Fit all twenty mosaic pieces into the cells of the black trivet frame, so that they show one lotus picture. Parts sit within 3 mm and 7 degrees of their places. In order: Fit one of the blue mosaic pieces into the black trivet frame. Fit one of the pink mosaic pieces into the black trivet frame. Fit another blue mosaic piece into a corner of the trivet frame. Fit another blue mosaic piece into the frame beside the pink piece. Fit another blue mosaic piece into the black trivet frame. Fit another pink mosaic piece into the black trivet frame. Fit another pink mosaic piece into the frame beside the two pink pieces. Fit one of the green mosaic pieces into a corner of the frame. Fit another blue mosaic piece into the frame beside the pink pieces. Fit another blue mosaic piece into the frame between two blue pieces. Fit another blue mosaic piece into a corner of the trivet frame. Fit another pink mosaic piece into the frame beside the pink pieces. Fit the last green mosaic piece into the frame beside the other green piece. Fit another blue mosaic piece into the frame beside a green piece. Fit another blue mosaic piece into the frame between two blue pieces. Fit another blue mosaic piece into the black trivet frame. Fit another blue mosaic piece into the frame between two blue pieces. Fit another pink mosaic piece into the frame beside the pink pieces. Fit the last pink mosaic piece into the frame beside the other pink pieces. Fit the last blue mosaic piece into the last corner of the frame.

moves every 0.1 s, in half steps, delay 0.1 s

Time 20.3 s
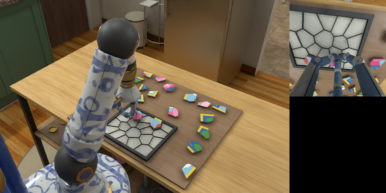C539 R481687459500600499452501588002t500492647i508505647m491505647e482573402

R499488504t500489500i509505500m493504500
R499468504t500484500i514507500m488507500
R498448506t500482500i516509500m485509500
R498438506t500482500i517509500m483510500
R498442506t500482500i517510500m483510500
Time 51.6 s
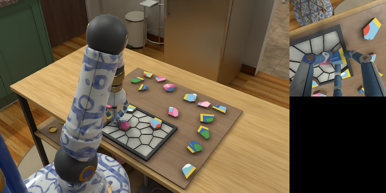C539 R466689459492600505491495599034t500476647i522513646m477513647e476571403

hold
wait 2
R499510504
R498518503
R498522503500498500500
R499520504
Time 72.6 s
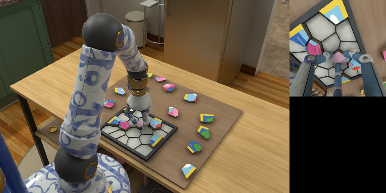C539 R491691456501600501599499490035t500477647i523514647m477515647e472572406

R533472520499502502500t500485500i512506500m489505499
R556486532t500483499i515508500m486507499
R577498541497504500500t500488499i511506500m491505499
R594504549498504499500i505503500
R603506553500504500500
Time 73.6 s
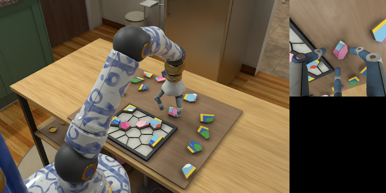C539 R526691472500600500599500484070t500457646i537522647m463522646e489586417

hold
hold
hold
hold
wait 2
R502512507t500505500i496497500m504498500
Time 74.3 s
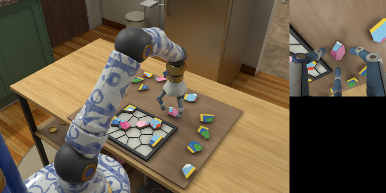C539 R526691473500600501599500484070t500457646i537522647m463522646e489586418

R502522507
R502526507i496497500m504497500
R501524506t500504500i495498500m504497500
R499516504t500504500i495498500m504497500
R499512504t500504500i495498500m504498500
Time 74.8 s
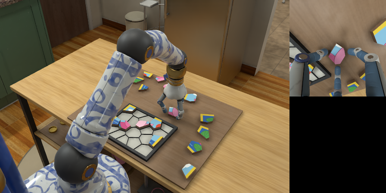C539 R526696473500600500599500484056t500464646i531518647m468518646e491588420

Rt500504500i495497500m504498500
Rt500504500i495497500m504498500
Rt500504500i495497500m504498500
Rt500504500i495497500m504498500
Rt500504500i498499500m501499500
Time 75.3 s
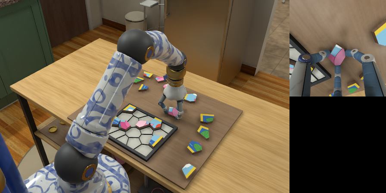C539 R526696473500600501599500484044t500470647i525515647m473516647e491589420

Rt500502499i496498498m503498499
Rt500505498i492495496m508496497
Rt500508497i488492495m512493495
R500502503i489493496
R500486503m510494496
R498472503500502500500
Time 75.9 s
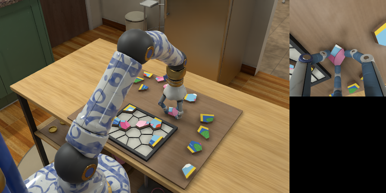C539 R526696473500600501599500484042t500470646i524514646m474515646e490588419

R481466498500506500500
R460470490500510500500
R432478481500518500500
R407488474500526500500
R385496470499530502500
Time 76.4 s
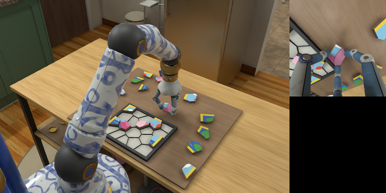C539 R516688470501600501597500474042t500470646i524514646m474515646e481579414

R378500465499532502500e443450446
R387506467499530502500
R405512473499526502500
R432514484499518502500
R459512491499510502500
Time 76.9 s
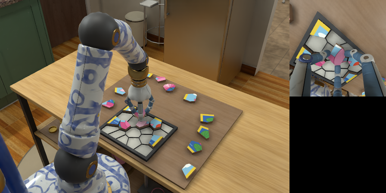C539 R488689461501600501587500450042t500470646i524514646m474515646e468572408

R481508498499504502500
hold
hold
hold
hold
hold
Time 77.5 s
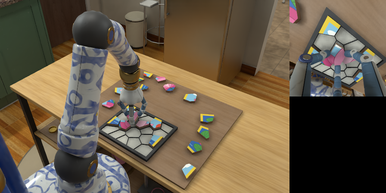C539 R484690460500600500585500448042t500470646i524514646m474515646e467571408

hold
R502510501
R503516500500502503500
R503520502
R502520504
R499518504
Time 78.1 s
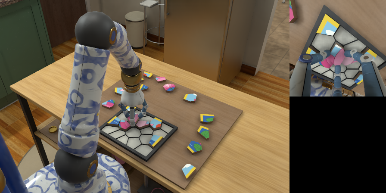C539 R485693459499600501585501447042t500470646i524514646m474515646e468572410

R498514503t500509497i490494496m509494497
hold
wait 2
R502504504t500504499i495497499m505497499
R502506504t500499500i500499500m501500500
R499506504i501500500m499500500
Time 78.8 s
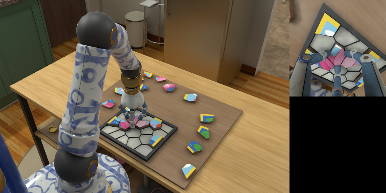C539 R485694459499600501585501447043t500470646i524514647m474515646e469573411

R499502504t500499500i502501500m499501500
R499486504t500498500m498501500
R503470502t500497500i502502500m498501500
R518466499500504500500t500492500i509505500m493504500
R538474496498508499500t500492500i510506500m493504500
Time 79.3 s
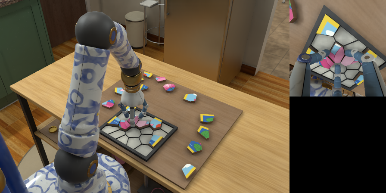C539 R485690459499600501585501447049t500466646i527515647m471516646e468571407

R567486491498512499500m494504500
R591496486498516499500t500497500
R612502482500520500500
R623504480500524500500
R627504478498524499500
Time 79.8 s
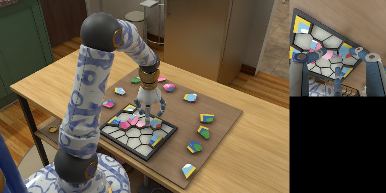C539 R507687455499600501576501435066t500459646i536521647m464520646e476573406

R627504478498524499500
R627504478498524499500
R625504477500524497500e564524486
R613512480500522497500
R595522484500518497500
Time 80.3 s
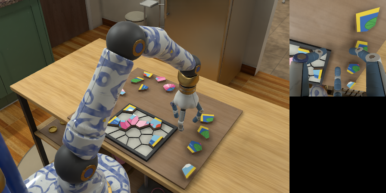C539 R540687448499600500560500420067t500459646i536521647m464521646e491581408

R564524491498512499500
R538518496501508498500
R517510500501504498500
hold
hold
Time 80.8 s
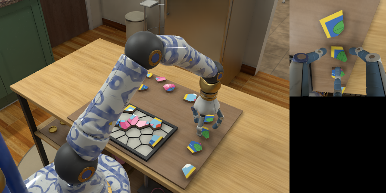C539 R553691446500600500553500415067t500459646i536521647m464521646e496585409

hold
hold
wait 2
R498512506t500505500i495497500m504498500
R498522506
R500526507t500505500m504498500
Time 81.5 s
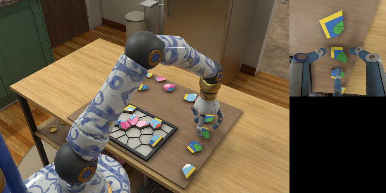C539 R553692446500600500553500415063t500461647i534520647m466520646e497586410

R499524504t500505500i495497500m504498500
R499520504t500505500i495497500m504498500
R499514504t500505500i495497500m504498500
Rt500505500i495497500m504498500
Rt500505500i495497500m504498500
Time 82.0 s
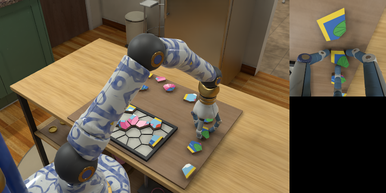C539 R552697447500600500553500415048t500469646i527516647m471517646e498588411

Rt500505500i495497500m504497500
Rt500505500i495497500m504497500
Rt500501500i497499499m501499500
Rt500504498i493496497m506497498
Rt500508497i489493495m510495496
Rt500509496i488493494m511494495
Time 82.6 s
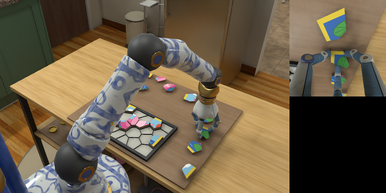C539 R552696447500600500553500415040t500473647i524514647m474515647e498588411

R500500503
R500486503t500505498i492495497m507497498
R498472503t500506498i491494497m508497498
R482466504500492497500t500507498i490493496m509496497
R462470504500482497500t500508497i488493495m510495496
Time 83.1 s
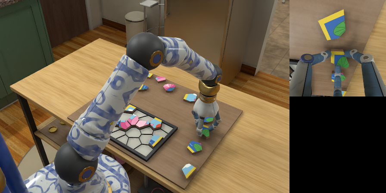C539 R552692447500600500553500415039t500473646i524514647m475514646e495585410

R434476505501470496500
R410484507502460497500
R390492507502452497500
R380500507504448495500
R374504507504444495500
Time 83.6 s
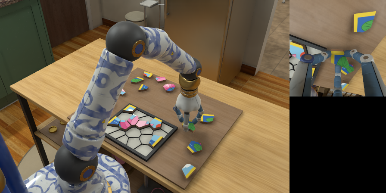C539 R530687447504600504578499438039t500473646i524514646m475514646e481573403

R372504506504444495500
R374502507505444496500
R374502507504444498500
R374504507506444499500
R374504510506444499500
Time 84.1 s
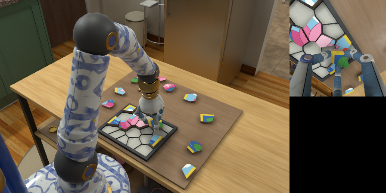C539 R497687448506599511599496484039t500473646i524514646m475514646e466566395

R374504510506444499500
R374506510506446502500
R387510510505450504500
R406512511505458504500
R433512512503472502500i489492495m510496497
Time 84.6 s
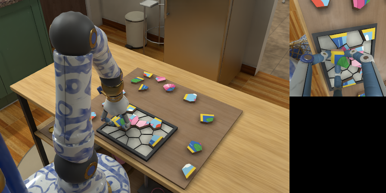C539 R466688449500598519595494532039t500473646i524514646m475514646e458564391

R458510509500484503500
R480508507500492503500
hold
hold
hold
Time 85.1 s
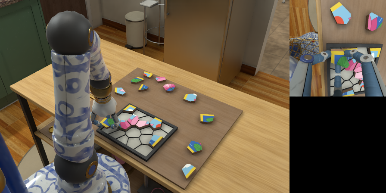C539 R459689449497598520590494542039t500473646i524513646m476515646e458564391

hold
hold
hold
R498512503499502502500
R498520499498504503500
R497524500
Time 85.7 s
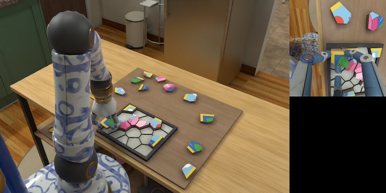C539 R459690449496598520591496541039t500473646i524513646m476515646e459565393

R496524505
R496520505
R496516505
hold
hold
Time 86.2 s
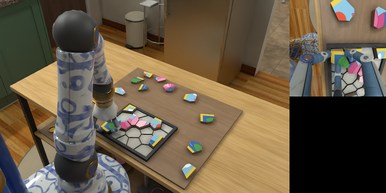C539 R459693448495598520591496540039t500473646i524513646m476515646e460566396

hold
R497506508t500504499i494496498m505498499
R497508508t500499500i499500500m501500500
Ri501500500m499500500
R495504506t500499500i501501500m499501500
R495490506t500498500i502501500m498501500
R496474509497498500500t500497500i502501500m498502500
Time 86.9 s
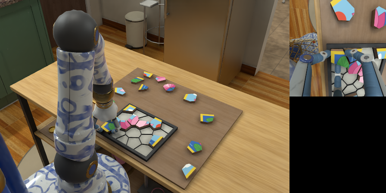C539 R459693449495598520591496540043t500471646i526514647m474515646e460565395

R499472522497490500500t500491500i508505500m493504500
R501482541496480499500t500489500i509506500m491505500
R505494569494468498500
R507500590492456494500e537518541
R509504607492446494500e546528558
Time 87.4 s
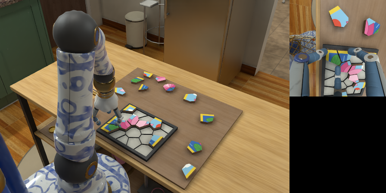C539 R460687458494599515583497556064t500460646i535520647m465520647e464568401

R509504620492440494500
R509504624492436494500
R509504624493436492500
R509504624494438491500
R508504622497438490500
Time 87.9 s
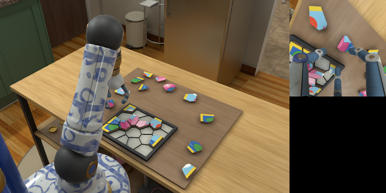C539 R463687488494600504540499592066t500459646i536521647m464521647e474584425

R508514612497444490500
R506522595500454490500
R502522570502468494500
R502516544502480497500
R502510524
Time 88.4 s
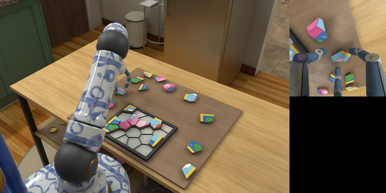C539 R465691510500600500500500600066t500459646i536521647m464521647e473601440

R500506513501498498500
hold
R498502506
hold
hold
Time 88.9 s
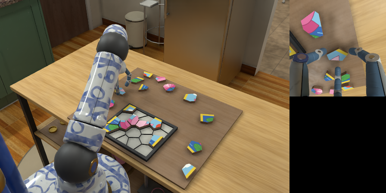C539 R465691512501600501498499600066t500459646i536521647m464521647e473601441

hold
hold
hold
R498502509
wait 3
R501512508500498503500t500502500i497498500m502498500
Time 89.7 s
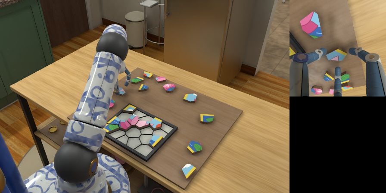C539 R465691512501600501498499600066t500459646i536521647m464521647e473601441

R502520511501498506500t500504500i495497500m504497500
R500524510t500504500
R500522507t500504500i495497500m504498500
R500516507t500504500i495497500m504498500
R501510506t500504500i495497500m504498500
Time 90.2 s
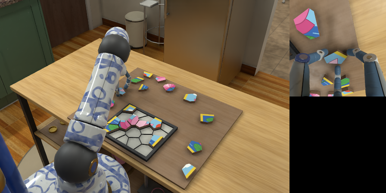C539 R465695513498600501497499600054t500464646i529517647m469518647e474604442

R501506506t500504500i495497500m504498500
Rt500504500i495497500m504498500
R500504507t500504500i495497500m504498500
Rt500504500i495497499m504498500
Rt500504500i495497499m504498500
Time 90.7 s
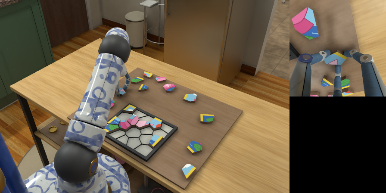C539 R465696513498600501497499600041t500470646i523513647m474515647e474604442

Rt500501500i498499499m502499499
Rt500503499i494496498m506496498
Rt500507498i489494496m510494496
R501500506t500508497i488494495m512493496
R501486506t500508497
R499472504500502500500
R505468496500514500500m512494495
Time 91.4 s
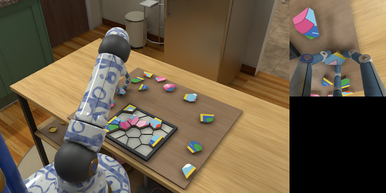C539 R465694513498600501497499600037t500472646i521511646m475514647e474602441

R514472485501526498500
R526476472504546498500
R535482461502562497500
R539492452504574495500
R543500447502582494500e498432433
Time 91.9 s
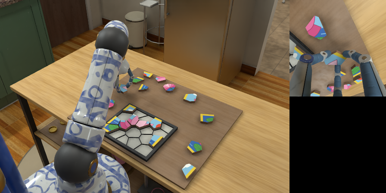C539 R471687505501600504535496594037t500472646i521511646m475514646e473591432

R544500443500586493500e494440438
R546502442500588493500
R545502444499588492500i489497496m511494496
R545502444498588493500
R545502444496586495500
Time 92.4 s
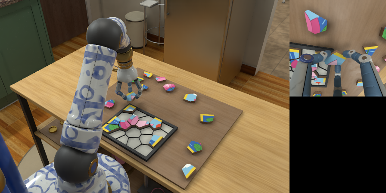C539 R483687489510600500590491542037t500472646i521512646m475514646e469582424

R545502444495586494500
R545502444495586494500
R544504445494584495500
R540506450492576497500
R535508461492564497500
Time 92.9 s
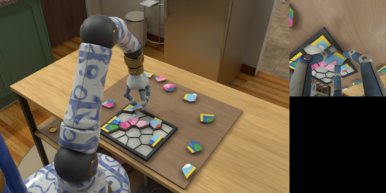C539 R494687472509599488593487467037t500472646i521512646m475514646e468579421

R524510475496544499500
R514508485497526500500
R506506495498512499500
hold
hold
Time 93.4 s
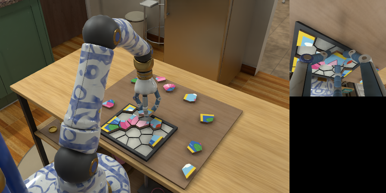C539 R499688466505598483579485441037t500472646i521512646m475514646e469580421

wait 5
R500502503
R502502501
hold
hold
hold
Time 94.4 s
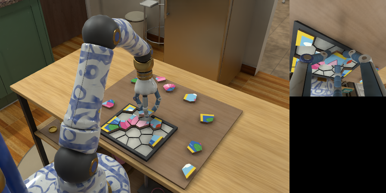C539 R499688466506598483580485441037t500472646i521512646m475514646e469579421

R502510504497500500500
R502518504
R502524504497500500500
R500522503
R499520504
R499516504
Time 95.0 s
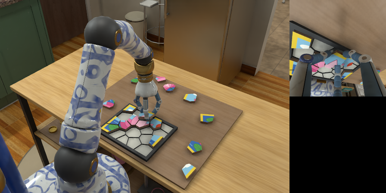C539 R499692466505598481580484442037t500472646i521512646m475514646e470582424

hold
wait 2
R501504506t500503499i495498498m506497498
Rt500499500i499500500m501500500
Ri501500500m499500500
R500500503t500498500i501501500m499501500
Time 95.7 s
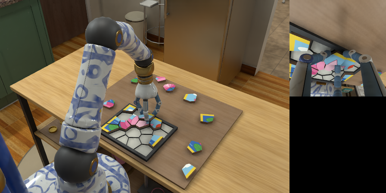C539 R499694466505598481580484442040t500471646i522512647m474515647e470582424

R500488503t500498500i502501500m498501500
R502474504t500497500i502502500m498501500
R516472515500496500500t500492500i510506500m493504500
R535480527502494501500t500487500i515509500m489507500
R562490544506490502500t500483501i517510500m486509500
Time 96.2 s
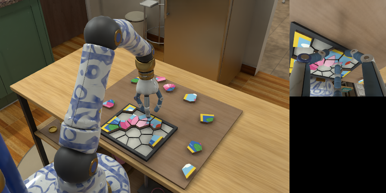C539 R504688469505598483582486444063t500459646i533519647m465520647e471581423

R582498557510486503500t500489501m490506500e554516495
R600502571510482503500t500494500i507504500
R609504578512480504500
R614504581512480504500
R614506579514480505500
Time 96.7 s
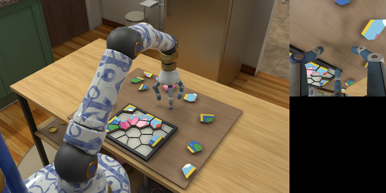C539 R531687487503600493590494457082t500451647i542524647m458524647e486595430

R601514572512482504500
R587522564510484503500
R559524548508490503500
R537520533504494501500
R518512519
